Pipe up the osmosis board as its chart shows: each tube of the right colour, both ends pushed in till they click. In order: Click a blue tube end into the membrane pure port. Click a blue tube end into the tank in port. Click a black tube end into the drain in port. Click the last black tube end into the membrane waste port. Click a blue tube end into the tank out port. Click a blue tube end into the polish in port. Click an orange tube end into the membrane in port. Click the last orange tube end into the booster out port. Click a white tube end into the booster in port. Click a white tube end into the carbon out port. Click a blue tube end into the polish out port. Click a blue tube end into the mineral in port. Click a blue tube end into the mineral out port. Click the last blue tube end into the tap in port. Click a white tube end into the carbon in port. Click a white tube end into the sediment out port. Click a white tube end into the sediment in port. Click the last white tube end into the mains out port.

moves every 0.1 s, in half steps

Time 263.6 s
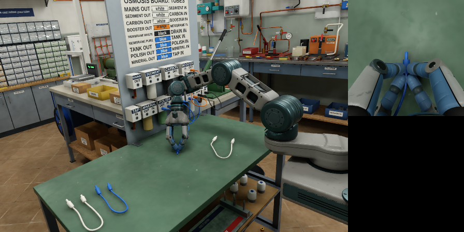C520 R494631506496590457434530569008t500487658i515500658m500514656r487500657e549552503

Rt500506500i495500500m500497501r497500501
Rt500501500i500500499m500497501
Rt500504498i495500498m500497499r504500499
Rt500508496i489500495m500492496r509500496
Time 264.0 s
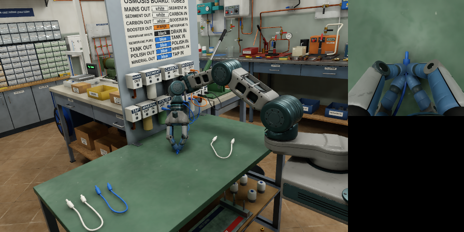C520 R494631506495590457434530569006t500488658i514500658m500513657r487500657e549552503

R503506499
R503498499
R501488496
R502476494
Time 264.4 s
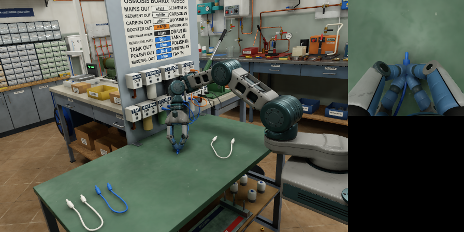C520 R494630506496590456435531569004t500490658i511500657m500513657r487500657e550552504

R503470492
R504468495
R502472494t500501499i495500500m500501500r499500500
R503480497
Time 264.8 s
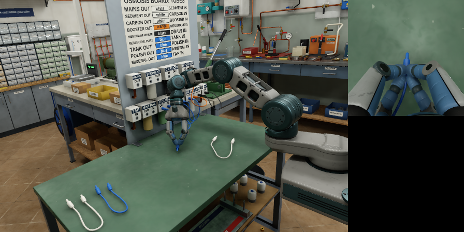C520 R495624505496590457435530570004t500490658i511500658m500513657r487500657e551550505

R503490497
Ri492500499
Rt500502499i493500498
Rt500506497i491500495m500493497r506500497
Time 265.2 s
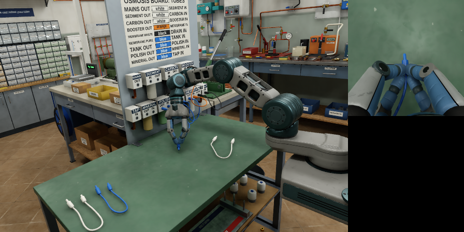C520 R495622504496590457435531569008t500489658i510500660m500515658r485500658e551550506

R500500500t500509495i486500491m500488494r512500494
Rt500512494i482500489m500485492r515500492
Rt500510494i483500490m500487493r513500493
Rt500507496i488500493m500491496r508500496
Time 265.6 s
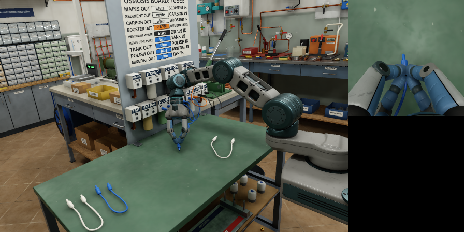C520 R495623504496590456435531569003t500490658i509500659m500513657r488500657e551550506

Rt500506497i489500494m500493497r506500497
hold
R499496502r507500497
R501492503502500501500t500508497i487500493m500491496r508500496
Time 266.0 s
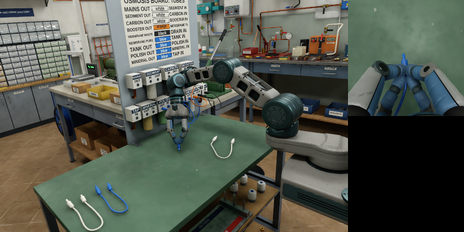C520 R495622504496590457435530569004t500490658i509500659m500513657r487500657e551551507

R501494503t500509496i486500492m500490495r510500495
R500496500t500509495i485500491m500489494r511500494
Rt500510495i483500491m500488494r512500494
Rm500487493
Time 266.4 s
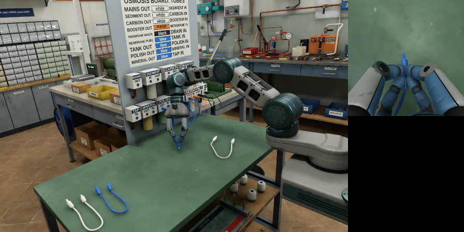C520 R495621505496590457435530570003t500490658i509500659m500513657r487500657e551550507

Rt500508496i487500492m500491495r509500495
Rt500506497i489500494m500493497r507500497
hold
Rt500507496m500492496
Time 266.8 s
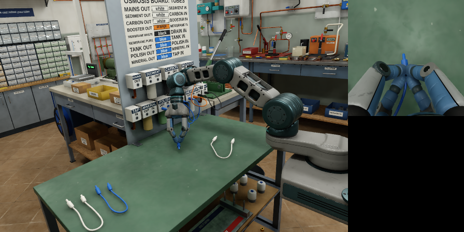C520 R495621505496590457435530570004t500490658i509500659m500513657r487500657e551550507

R499492502497516497500t500508496i487500493m500491495r509500495
R501482503494536494500t500509495i485500492m500489494r510500494
R502476505493552489500i484500491m500488494r511500494
R502472505493560489500t500510494i483500490m500487493r512500493
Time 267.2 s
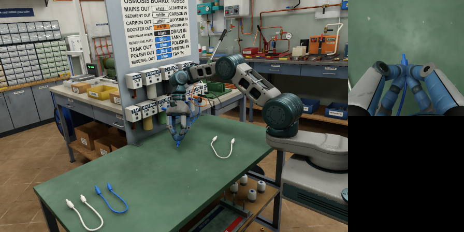C520 R495618505490589456453535581003t500490658i509500659m500513657r487500657e555546506

R500472506495566490500t500508496i485500492m500490495r510500495
R499472508497568490500t500506497i489500494m500493497r507500497
R499474508499568491500
R500474511500568494500t500507497i488500494m500492496r508500496
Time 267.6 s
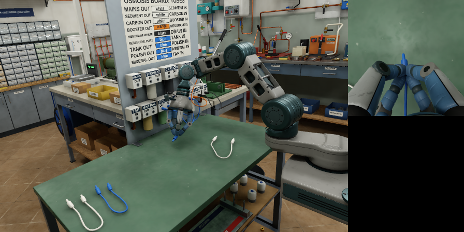C520 R494613507476589461500540592004t500490658i509500659m500513657r487500657e562534497

R500472511501568496500t500508496i486500493m500491495r509500495
R498472510505568498500t500509496i485500492m500489495r510500495
R497472509508566501500t500510495i484500491m500488494r512500494
R497472509509566503500t500507497i489500494m500493497r507500497
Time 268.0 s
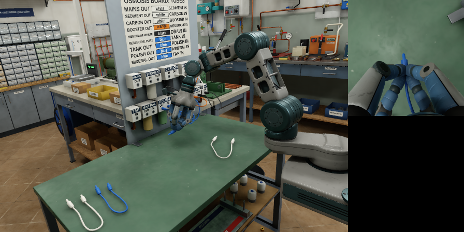C520 R494607510462590479544538581003t500490658i509500659m500513657r487500657e570525484

R497472514510568508500
R495472515513568511500i488500494
R492472516515564516500t500508496i487500493m500491495r509500495
R489470517517564519500t500509495i485500492m500490494r510500494
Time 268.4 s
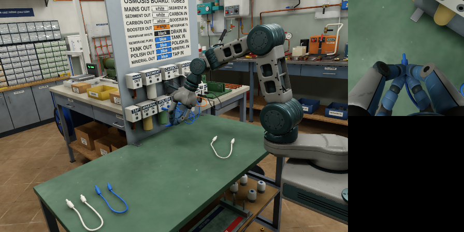C520 R492602514451587508575538555004t500490658i509500659m500513657r487500657e576520467

R485472524518564521500t500510495i484500491m500489494r512500494
R480472527519562524500t500507497i488500494m500493497r507500497
R471476534522558527500
R461480543524554528500
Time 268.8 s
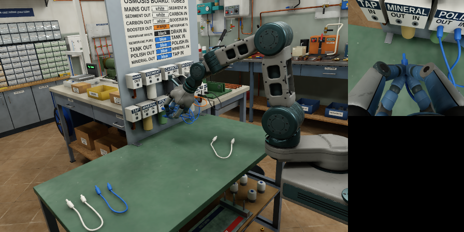C520 R488596521448575541585547523004t500490658i509500659m500513657r487500657e576519454

R453488547520538520500t500507496m500492496r508500496
R450494546513522511500
R465498532t500508496i487500493m500491496r509500496
R483500513t500507496m500492496r508500496
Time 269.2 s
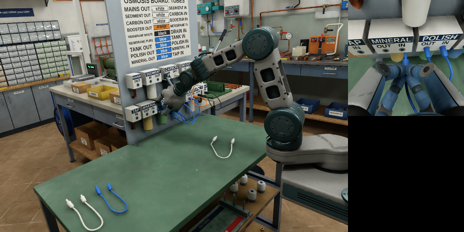C520 R480594530451565558584554511004t500490658i509500659m500513657r487500657e566522456

R496500501502500501500
Ri488500494
hold
hold
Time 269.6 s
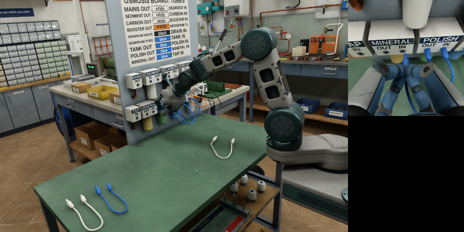C520 R480594530450564558583554511004t500490658i509500659m500513657r487500657e566522456

hold
R492504505495496496500
R486508510490492492500
R484510514489490490500
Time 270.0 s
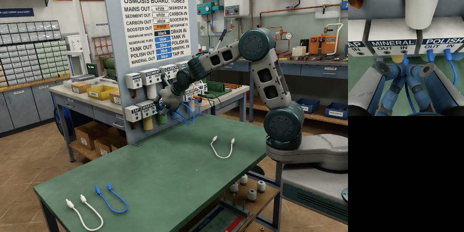C520 R478595532451569554585551512004t500490658i509500659m500513657r487500657e564522458

R488508510490490492500
R490506509493494495500
R494506506
R494508504
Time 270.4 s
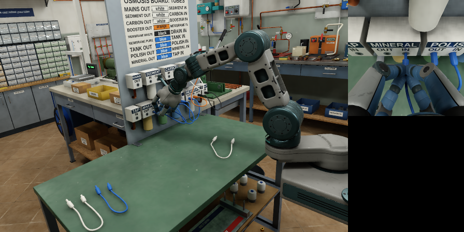C520 R476597533452572549586549513004t500490658i509500659m500513657r487500657e562524462

R496506505
R496504505
R496502505
hold
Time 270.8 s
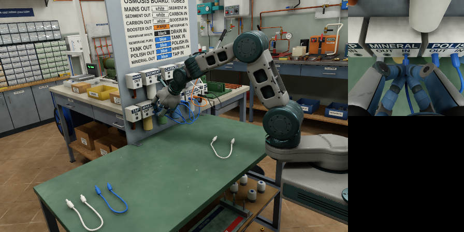C520 R475597534451572549586549513004t500490658i509500659m500513657r487500657e561524463

hold
R496496505
R494496506
R493496508
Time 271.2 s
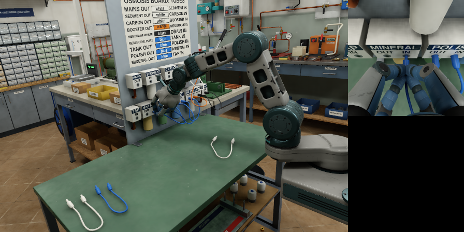C520 R474597534452573549586549513004t500490658i509500659m500513657r487500657e561524464

R493498508t500507497
R495500507t500503497i493500495m500496497r504500497
Rt500496499i503500497m500502499r498500499
Rt500492499i509500498m500506500r494500500
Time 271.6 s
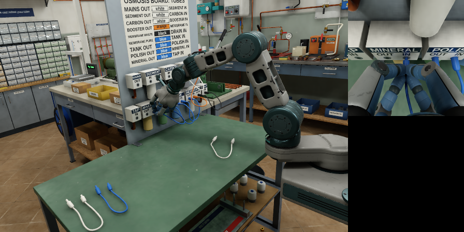C520 R474597535451572549586549513008t500487657i511500658m500515657r485500657e561525464

Rt500492500i509500499m500506500r494500500
Rm500505500r495500500
Rm500502500r498500500
hold
R500502500502500501500
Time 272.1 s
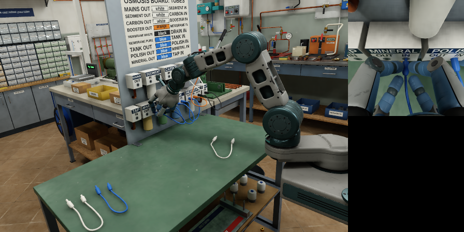C520 R474597535451572549586549513020t500481657i519500657m500520657r480500657e561525464

R501508498505500504500
R504514495507500509500
R504512495506498506500
hold
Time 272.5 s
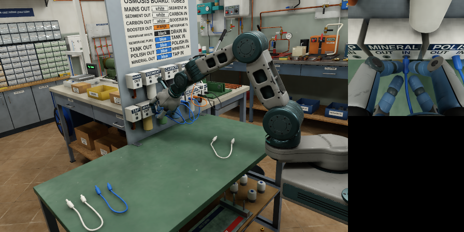C520 R474599535448568552584552516020t500481657i519500658m500520657r480500657e561524463

hold
Rt500505500i495500500m500496500r504500500
hold
Rt500505500i495500500m500496500r504500500
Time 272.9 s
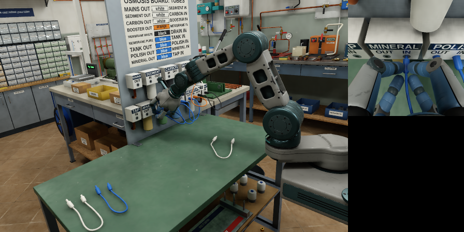C520 R474599535448568552584552516014t500484658i517500658m500517657r482500657e561524463

Ri499500500m500496500r504500500
Rt500500499i500500499m500496500r504500500
Rm500496500r504500500
Rm500495500r504500500
Rm500495500r505500500
Rt500499501m500494500r505500500
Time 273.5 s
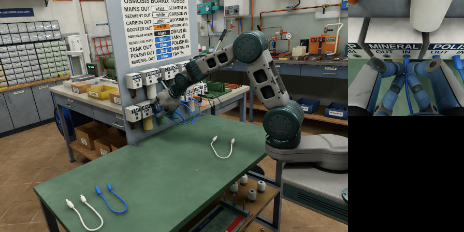C520 R474599535448568552584552516009t500484657i516500657m500513659r487500658e561524463

Rm500498499r506500499
Rt500501500i497500499m500494497r505500497
Rt500506497i491500496m500488494r511500494
Rt500506500i496500501m500492499r503500499
Rt500500501i501500501m500497499r503500499
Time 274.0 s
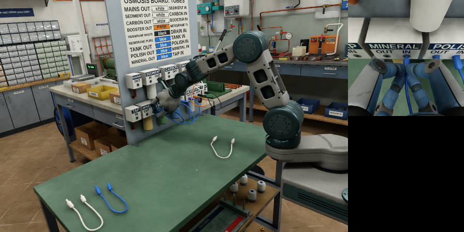C520 R474599534448568552584552516006t500487657i513500657m500512660r487500659e561524463

Rt500502499i496500498m500491495r509500496
Rt500505497i492500496m500486493r514500494
hold
R496500505m500487494
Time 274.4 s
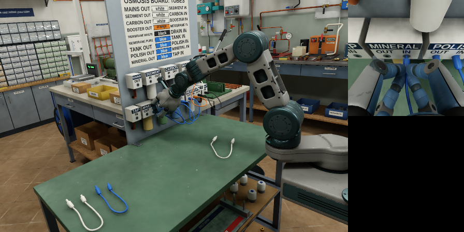C520 R474599534448568552584552516005t500488656i512500656m500512660r488500659e561524463

R493498508
R490498511
R486498514
R486500514
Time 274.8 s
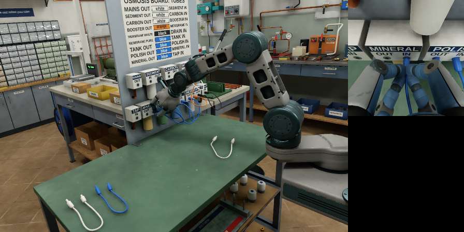C520 R473598535449569551584551516004t500489656i511500656m500512660r488500659e561525464

R486500514
R486500514
R487500512
hold
R487502512
hold
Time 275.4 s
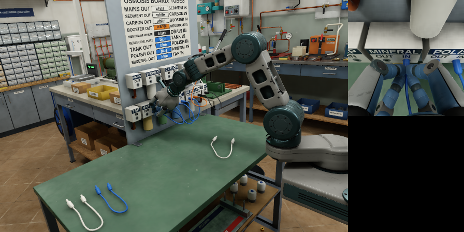C520 R473598536449569551584551516004t500489656i511500656m500512660r488500659e560525465

hold
R493502508t500501499i497500498m500490494r510500495
R497500501t500492501i506500500m500502497r498500497
R506498494t500483501i517500501m500516498r485500498
R514492486i520500502m500520499r481500499
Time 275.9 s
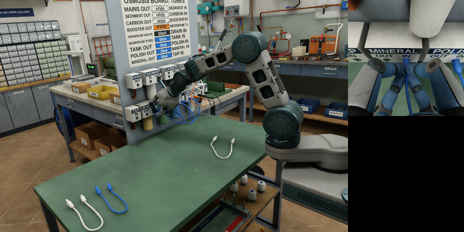C520 R473598536448568552584552516015t500481657i516500656m500516658r485500657e561525464

R525476473t500487500i516500501m500518499r482500499
R532464469t500493500m500509499r490500500
R541458474498498499500i503500500m500503500r496500500
R551460482497494497500
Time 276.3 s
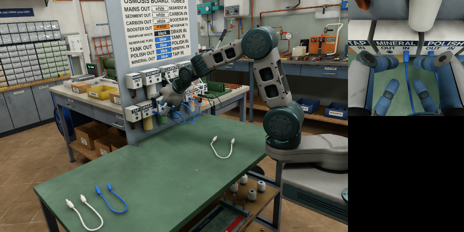C520 R480591530448568551584552516044t500468657i532500657m500532657r468500657e569521458

R574468489496490494500
R596480494493490491500
R609490499491492488500
R614498501490494486500
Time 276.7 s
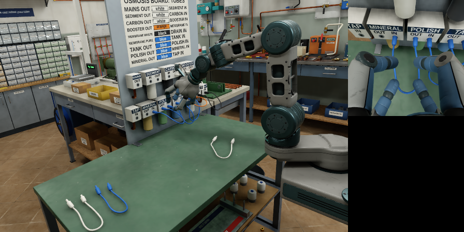C520 R498586528448572545585548520045t500468657i532500657m500532658r468500657e583518452

R614504503490496486500
R615508505490498486500
R615510505490500488500
R615512505490502488500
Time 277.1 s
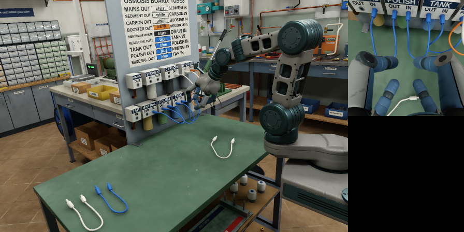C520 R522588528454579540589542519045t500468657i532500657m500532658r468500657e594519446

R615514505490504488500
R615516505490506488500
R615518505489506490500
R614518503489508490500
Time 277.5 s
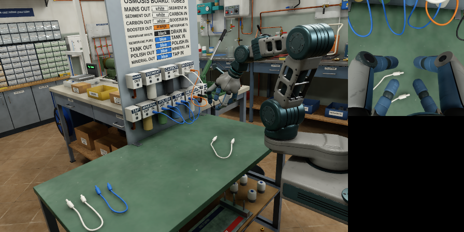C520 R546591529461585536592536513045t500468657i532500657m500532658r468500657e597523440

R613516500489508490500e481518489
R606514496488508491500
R589512490488506491500
R568510488490504492500
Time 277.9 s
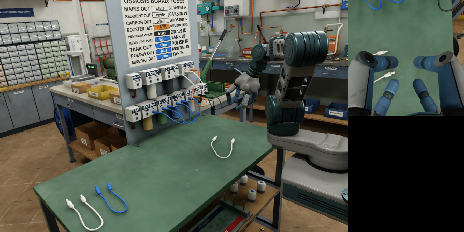C520 R568594528468589532595532506045t500468657i532500657m500532658r468500657e592527438

R539506491
hold
hold
hold
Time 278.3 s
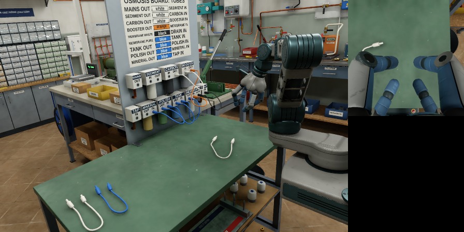C520 R573595527470590530595530504045t500468657i532500657m500532658r468500657e590528438

B499500500
B492500500
B479500500
B465500500
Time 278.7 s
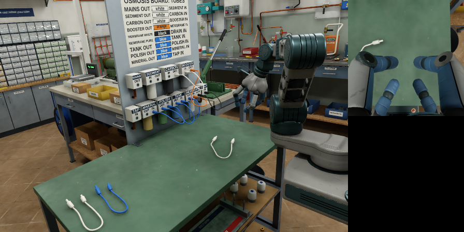C520 R575595524471591530595530504045t500468657i532500657m500532658r468500657e594528435

B454500500
B446500500
B442500500
B441500501
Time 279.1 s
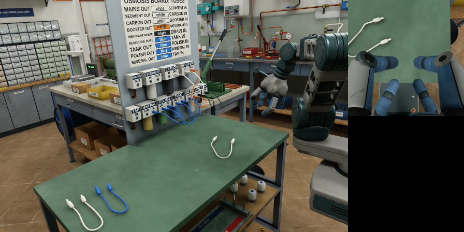C520 R591595508470591530595530504045t500468657i532500657m500532658r468500657e609528419

B445500501
B454500500
B466500500
B480500500
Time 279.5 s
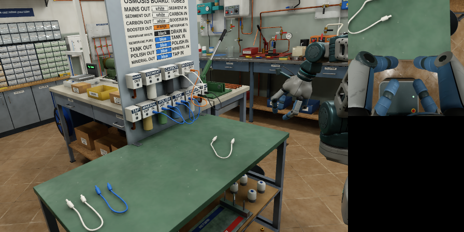C520 R606595493470590530595530504045t500468657i532500657m500532658r468500657e623528405

B493500501
B499500505
B500500513
B500500522
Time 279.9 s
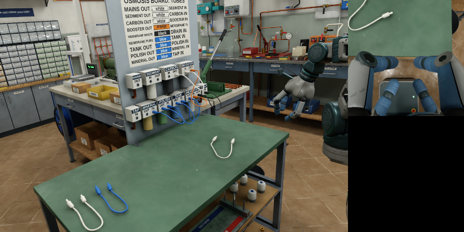C520 R605595491470591530595530506045t500468657i532500657m500532658r468500657e625528403

B501500530
R498500499 B501500537
B500500543
B500500549
